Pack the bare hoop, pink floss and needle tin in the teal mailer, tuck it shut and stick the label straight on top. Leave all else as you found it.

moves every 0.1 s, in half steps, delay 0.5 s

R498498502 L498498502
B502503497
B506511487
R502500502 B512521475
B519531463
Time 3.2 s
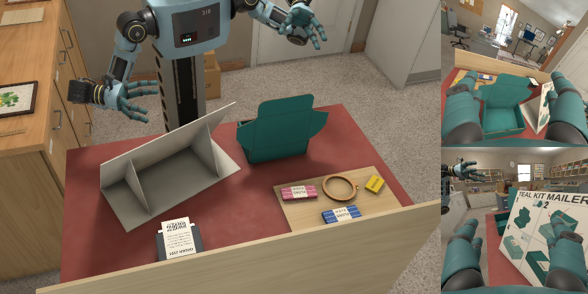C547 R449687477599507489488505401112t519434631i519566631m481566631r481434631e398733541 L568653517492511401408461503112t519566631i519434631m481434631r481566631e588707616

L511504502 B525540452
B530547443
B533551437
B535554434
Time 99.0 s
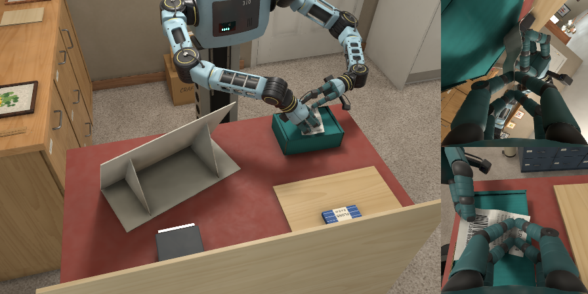C547 R581720484566574511517500402000t518494631i519507631m481506630r481494630e477680514 L582710504416510447524419447000t519505629i519495630m481495631r481505631e630697610

R439508490
R464518494r500503499 Lm500522487
R486522498m500497499
R494524501
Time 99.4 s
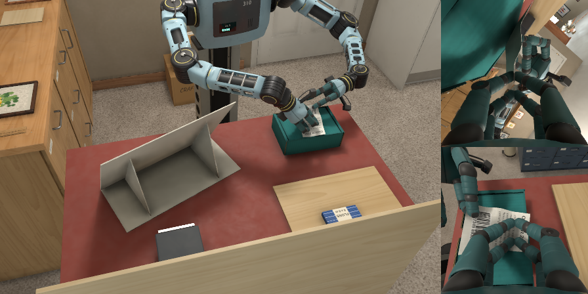C547 R577717483566575511517500401000t518494630i519507630m481507630r481493630e472679513 L582710504416510447525419447000t519505629i519495630m481495631r481505631e630697610

hold
R496510503
hold
R496510501
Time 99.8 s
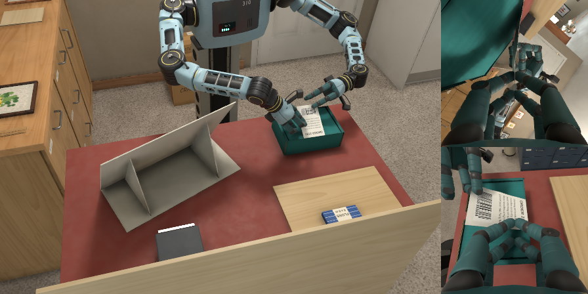C547 R569719481566574511517500402000t518494630i519507630m481507630r481493630e465681512 L582710504416510447524419447000t519506630i519495630m481495631r481505631e630697610

hold
hold
L496500503506500501500
L495502507511500504500
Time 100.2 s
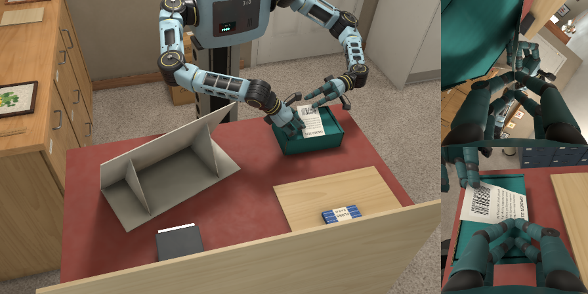C547 R568720481566574511517499402000t518494630i519507630m481507630r481494630e465681512 L582710504416510447524419447000t519506630i519495630m481495631r481505631e630697610

L495504509515500504500
Rr500503499 L496506511517500503500
L497508509521500502500
L497510507523500504500
L496510503525502506500
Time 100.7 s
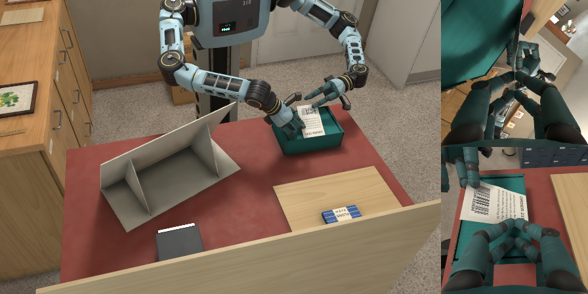C547 R568720481566574511518499402000t518494630i519507630m481507630r481494630e465681512 L582710504416510447525420446000t519506630i519495630m481495631r481505631e630697610

L498508502525500506500
L498506500519500503500
hold
hold
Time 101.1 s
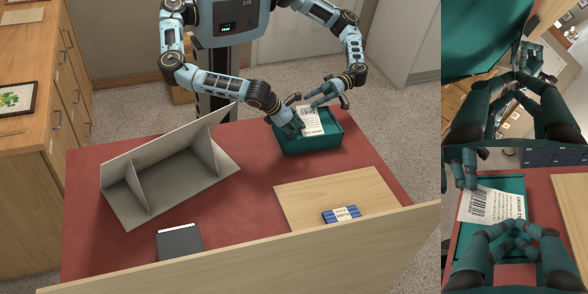C547 R568720481566574511517499402000t518494630i519507630m481507630r481494630e465681512 L582712506416514448527426438000t519506630i519495630m481495631r481505631e631695611

hold
hold
hold
hold
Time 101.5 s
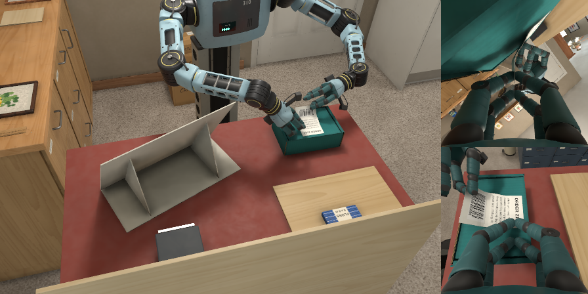C547 R568720481566574511517499402000t518494630i519507630m481507630r481494630e465681512 L582713506415518450529436429000t519506630i519495630m481495631r481505631e631694610

Rm500496499r500504499 L496500499t500490495i501520487
hold
hold
hold
R502492502 L496500503
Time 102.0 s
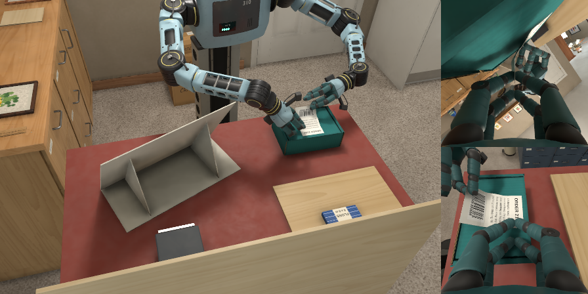C547 R568720481566574511518499402000t518494630i519507630m481507630r481494630e465681512 L582713506415518450528436428000t519506630i519495630m481495631r481505631e631694610

R513478504 L497500505
R545474513
R572480520
R566498519
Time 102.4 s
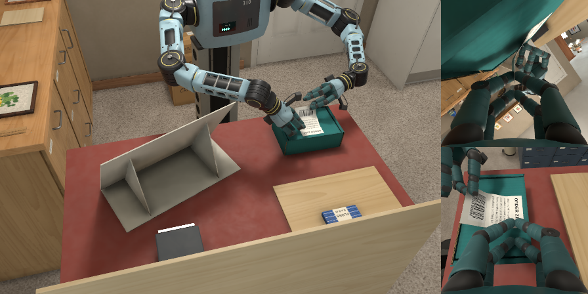C547 R568720481566574511518500402000t518494630i519507630m481507630r481494630e465681512 L581713506415518450528436428000t519506630i519495630m481495631r481505631e631694610

R541514511
R513524504
R500526502
hold
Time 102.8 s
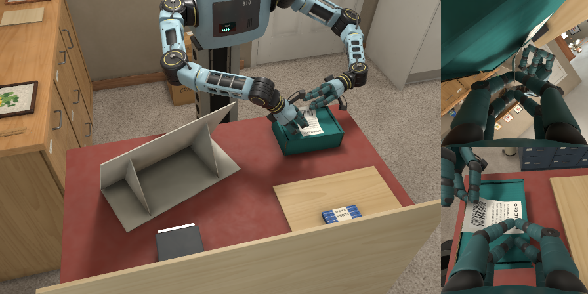C547 R574717482566575512518500402000t518494630i519507630m481507630r481494631e471680513 L581713506415518450528436428000t519506630i519495630m481495631r481505631e631694610

R498512502i500496499
R500498502 Lt500488494i501522486m500524485r500476485
R507484503r500503499 Lt500485493i501526483m500528482r500472482
R530480507 Lt500490495i501520488m500522487r500479487
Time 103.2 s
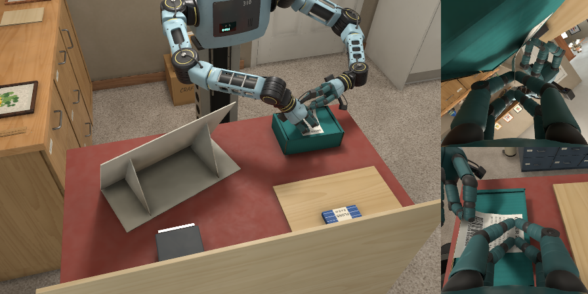C547 R580720484566574512518500402000t518494630i519507630m481507630r481494631e476680514 L581713507415518450528436428000t519506630i519495630m481495631r481505631e631694610

R549482512r500503498 Li501520488
R545498514 Li501520488
R526512510m500497498 Li501520488
R509520505
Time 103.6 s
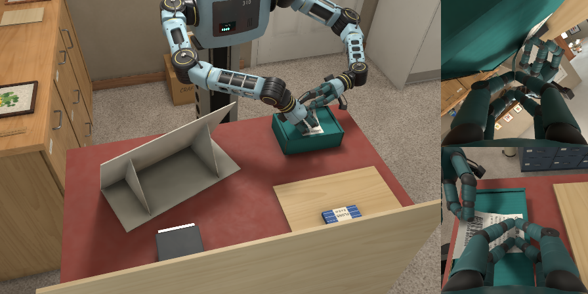C547 R580720484566575512517500402000t518494630i519507631m481507630r481494631e476680514 L581713507415518450528436428000t519506630i519495630m481495631r481505631e631694610

R500522502
R498516502m500497499
Lt500488495i501522487m500524486r500476486
Lt500485493i501526483m500528482r500472482
